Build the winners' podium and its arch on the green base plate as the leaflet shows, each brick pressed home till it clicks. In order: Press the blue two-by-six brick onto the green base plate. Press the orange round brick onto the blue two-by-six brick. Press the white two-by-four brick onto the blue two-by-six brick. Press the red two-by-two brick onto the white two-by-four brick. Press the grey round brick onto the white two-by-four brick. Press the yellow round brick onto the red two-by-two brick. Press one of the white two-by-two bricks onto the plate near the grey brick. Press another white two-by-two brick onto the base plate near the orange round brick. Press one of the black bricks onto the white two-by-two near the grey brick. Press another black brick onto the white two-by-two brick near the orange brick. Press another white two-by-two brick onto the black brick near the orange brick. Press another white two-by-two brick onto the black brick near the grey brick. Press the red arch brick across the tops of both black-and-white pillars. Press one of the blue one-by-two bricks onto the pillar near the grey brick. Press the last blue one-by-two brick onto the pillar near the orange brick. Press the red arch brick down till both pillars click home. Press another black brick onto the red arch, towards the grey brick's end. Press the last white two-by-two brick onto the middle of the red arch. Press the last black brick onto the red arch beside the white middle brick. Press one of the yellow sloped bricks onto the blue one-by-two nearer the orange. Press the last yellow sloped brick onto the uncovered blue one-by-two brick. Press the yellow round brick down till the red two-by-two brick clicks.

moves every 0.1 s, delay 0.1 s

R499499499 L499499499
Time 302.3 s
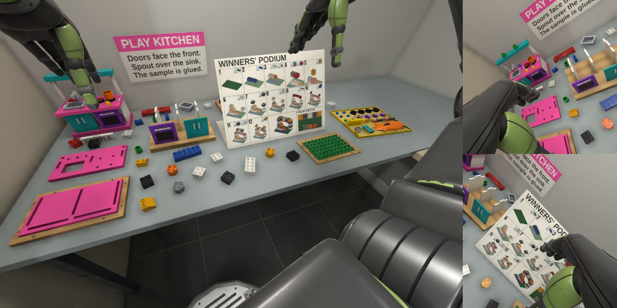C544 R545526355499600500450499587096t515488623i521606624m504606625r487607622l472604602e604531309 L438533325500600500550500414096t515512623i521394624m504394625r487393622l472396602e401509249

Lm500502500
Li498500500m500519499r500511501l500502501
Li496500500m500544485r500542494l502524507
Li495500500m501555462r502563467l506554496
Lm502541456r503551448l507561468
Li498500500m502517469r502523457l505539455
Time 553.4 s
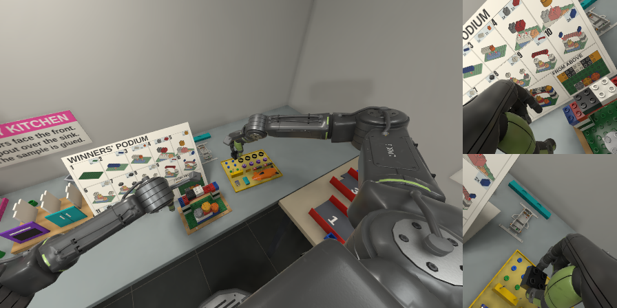C544 R503628380500600500448500586015t515525624i515564625m506545563r490543556l478542551e584560329 L445633324501600501555500417027t515483624i515424625m507457574r490460566l479461558e401591255

R466500458 L458503467499498500500l500500501e469497460
R466500458 L458503467e472495459
R467500458 L458503468500498500500e474492457
R469502459 L458503468500498500500e477490455
R472504464 L458502468500498500500e479487453
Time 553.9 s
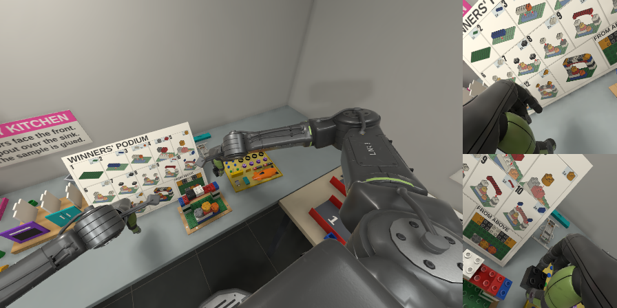C544 R485628357500600500449500586015t515525624i515564625m506545563r490543556l478542551e574563334 L422635307501600500558500419027t515483624i515424625m507457574r490460566l479461559e385589232

R481511476 L458502468e482485451
R492516488 L459503468500498500500e486483452
R499512496 L459502468e489479452
L459502468500498501500
L460502468
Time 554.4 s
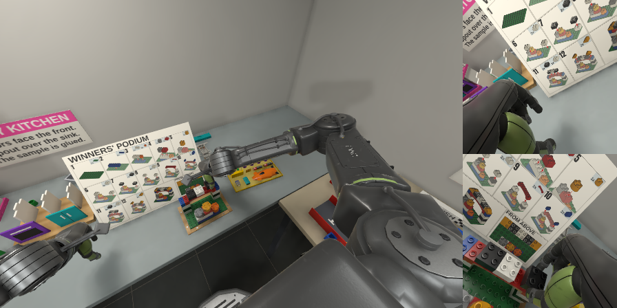C544 R478634349500600500449500586015t515525624i515564625m506545563r490543556l478542551e565567336 L399637289501600500561500420027t515483624i515424625m507457574r490460566l479461559e376580206

L459503468500498500500
L458503468500498500500
R500499500 L459502469500498500500
L459502469500498500500
L459502468500498500500
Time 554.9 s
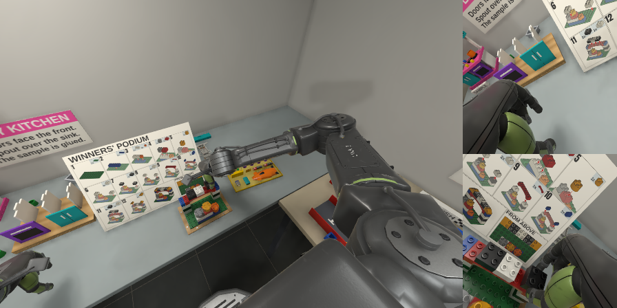C544 R478634349500600500449500586015t515525624i515564625m506545563r490543556l478542551e565567336 L376639272500600500563500422027t515483624i515424625m507457574r490460566l479461559e376568183

L459502468500498500500
L459502468500498501500
L459503468500498501500
L460505469500498500500
L463510471500498500500
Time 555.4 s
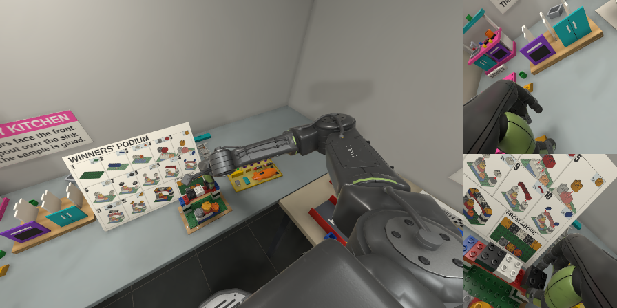C544 R478634349500600500448500586015t515525624i515564625m506545563r490543556l478542551e565567336 L353641255500600500566500425027t515483624i515424625m507457574r490460566l479461559e380557170

L468515475
L481520485
Rt505539483i507465482 L494521494
L500512499
L502503500500499501500
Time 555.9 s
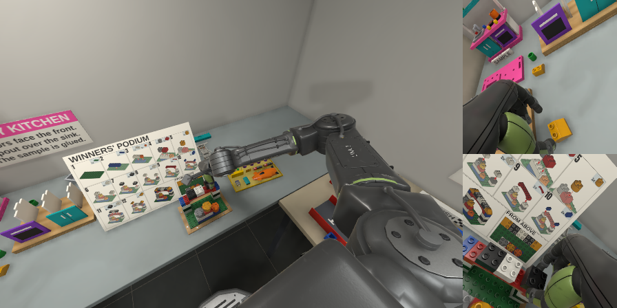C544 R478634349500600500448500586015t515525624i515564625m506545563r490543556l478542551e565567336 L341651246500600500567499425027t515483624i515424625m507457574r490460566l479461559e380557170

hold
hold
R498502496501501501500
R495506492
R496507494501501501500
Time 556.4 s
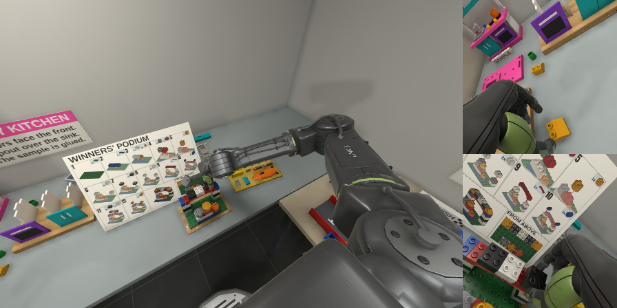C544 R477635348500600500449499586015t515525624i515564625m506545563r490543556l478542551e565568336 L341651246500600500567500426027t515483624i515424625m507457574r490460566l479461559e380558170

R499505499
R500502502 L501498500
R499500502
R500500500
R501499498
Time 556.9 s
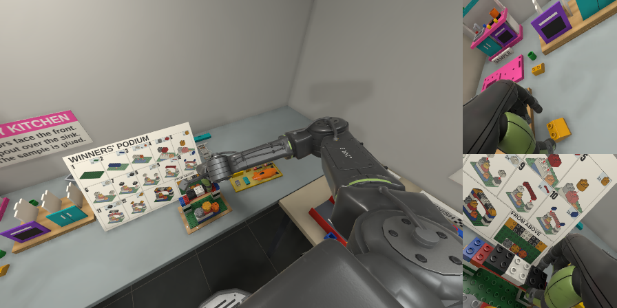C544 R475637348499600501450499587015t515525624i515564625m506545563r490543556l478542551e563570337 L341651246500600500567500426027t515483624i515424625m507457574r490460566l479461559e380558170

R501499498
R500500500
R501504501
R503508500499500499500
R504510499
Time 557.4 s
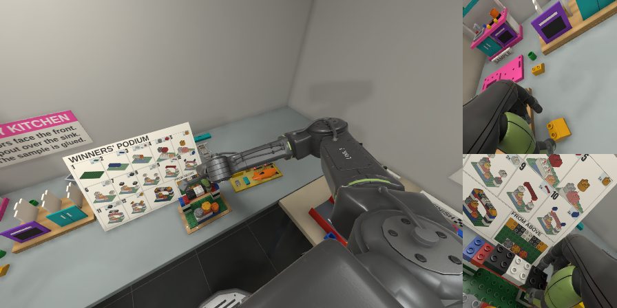C544 R475638348499600501450498586015t515525624i515564625m506545563r490543556l478542551e562571337 L341651246500600500567500426027t515483624i515424625m507457574r490460566l479461559e380558171

R504512499
R504510499
hold
hold
R503506499t502520494i504480493 L502513500t500496500i500503500
R503503499t501500500i500499500 L503526499t501489499i501511499m500500498r500500498l500500498
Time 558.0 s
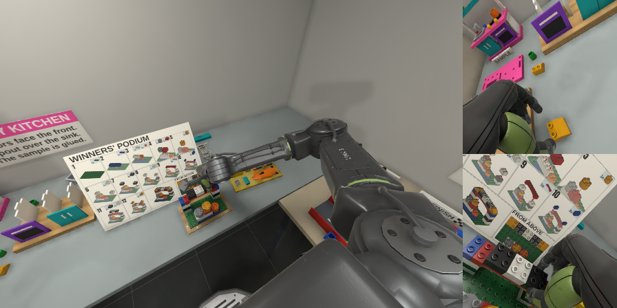C544 R475639349499600501450499586014t515525624i515564625m506545563r490543556l478542551e562571337 L341651247500600500567500426027t515483624i515424625m507457574r490460566l479461559e380558171

R502502499500500500500t500498500i500502500 L503524500t500496500i500505500m500500501r500500501l501500500
Rt499496500i499504500 L501512500t500497500i500504500r500500501l500500501
Rt500491500i500510500m500499503r500499502l500499501 L501504499l500500501
R502497499t500492500i500511500m500499506r500496504l501497503 Lt501485496i502516496m500499498r500500498l500500499
R502486499t500497500i500506500m500500507r500499505l500499504 Lt503470490i504529489m500500497r500500497l501500497
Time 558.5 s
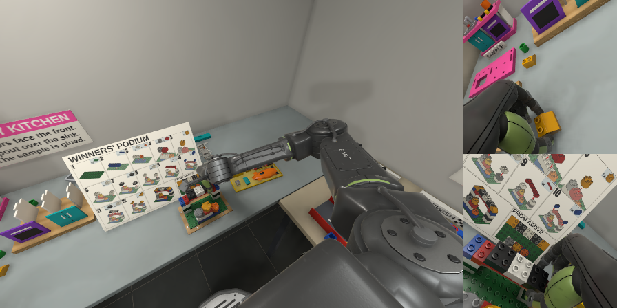C544 R476639348500600501450499586022t515520624i515570625m506544563r490543556l478542551e563571336 L342661246500600500567500426018t515476624i515431625m507457575r490460566l479461560e379563173

R502473502i500501500m500500506r500499503l501499503e503486502 L501496499t504463485i506535484m500500497r500500497
R507465512t500502500m500500505r500501504l500501504e509477502 L501485500m500500497r500500497l501499497
R513462523m500500504r500500504l501499504 L503472501500499500500t504464485i507535484m500500497r500500497
R519468533l501499504 L511462504500496500500m500500497r500500497l500500498
R522475540r500500502 L521459510500492499500m500500497r500500497l500500498
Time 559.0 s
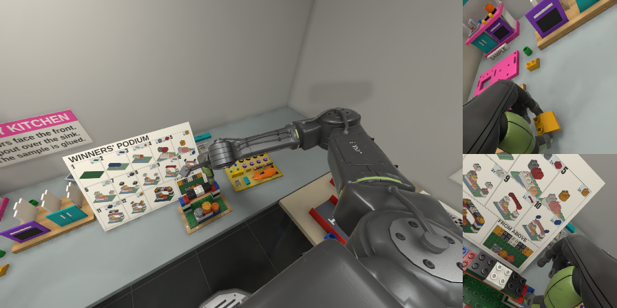C544 R478625353500600501450499586028t515517624i515576625m506544573r490541563l478540557e568563337 L342655246500600500568500426014t515473624i515433625m507456570r490460562l479460556e380559171

R523482542 L532467518500490500500
R521485539r500499501 L540479523500490500500m500500497r500499497l500499498
R517489532 L544489525500490500500
R513492523r500499501 L545494526500490500500m500500497l500499498
R508495512 L545497526500490500500m500499498r499499498e490522529
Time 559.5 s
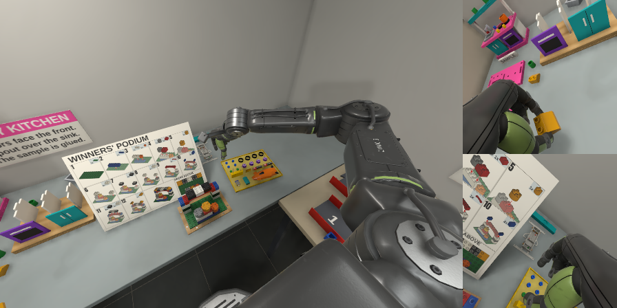C544 R489616373499600500449499586028t515517624i515576625m506544574r490541565l479539559e576558334 L359640256500600500580500439014t515473624i515434625m507456566r490459558l479460553e379558171

L546497526499490500500e490526536
L546496526499490500500e492530541
L546498525499490499500
L546497526500490500500
L546497526500490500500
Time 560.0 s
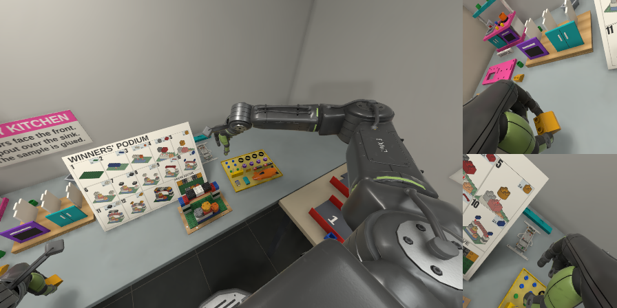C544 R491615376499600501450499586028t515517624i515576625m506544574r490540566l479539559e577557333 L384638271500600500590500456014t515473624i515434625m507456564r490458556l478459551e375573191

L544497524499490500500
L540497522499491500500e514525554
L533497518500493500500e514518544
L524498513500495501500e512513531
L513499506
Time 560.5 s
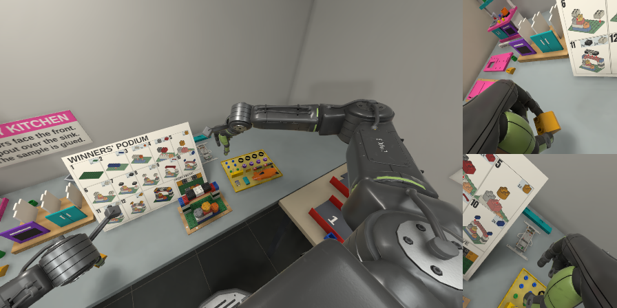C544 R490615376499600501450499586028t515517624i515576625m506544574r490540566l479539559e577557333 L406637284500600500596500472014t515473624i515434625m507456564r490458556l478459551e380589218

hold
L499500498500500499500
hold
hold
Lt503464485m500499499r500499499l500499500
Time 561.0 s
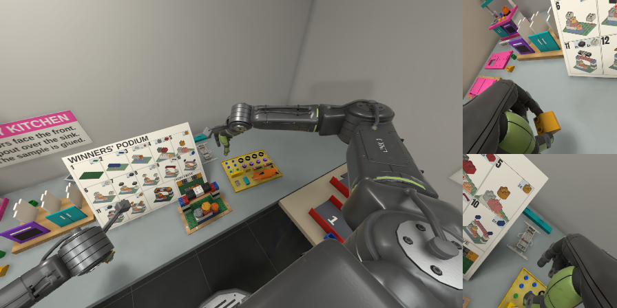C544 R491615376499600501450499586028t515517624i515576625m506544574r490540566l479539559e577558333 L409638285500600500597500474014t515473624i515434625m507456564r490458556l478459551e382591222

hold
R499498498
hold
hold
hold
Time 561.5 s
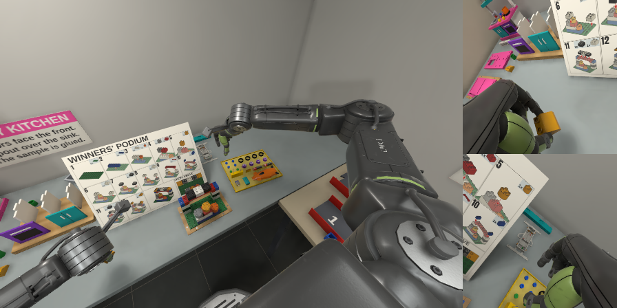C544 R490615376499600501450499586028t515517624i515576625m506544574r490540566l479539559e577557333 L409638285500600500597500474015t515473624i515434625m507455563r490457556l478458551e382591222

B503497500
B512489499
B524478498
B532471497
B533470497
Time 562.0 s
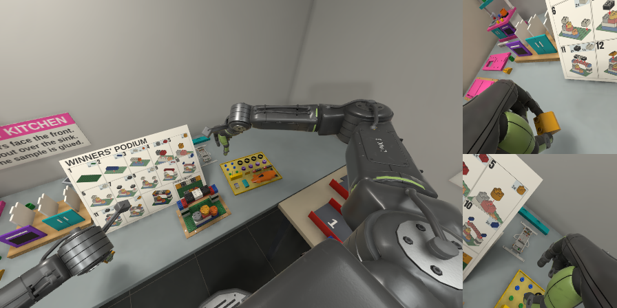C544 R490614377500600502450498586028t515517624i515576625m506544574r490540566l479539559e577558337 L409638287501600501597500474015t515473624i515434625m507455563r490457556l478458551e383591226

B527475498
B516485499
hold
hold
hold
